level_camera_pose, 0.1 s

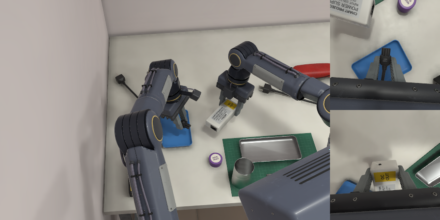R 176 1095 822, -10 99 -11, 76 0 -66, 52. L 14 1096 765, 23 96 -14, -50 0 -86, 22. Camera 1165, -3 80 60, 100 4 0
R544774455490599489576500434052 L503774441523596486450500414022

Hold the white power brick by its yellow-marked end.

R546773451487599492552500415042 L507774443525596489458500409000
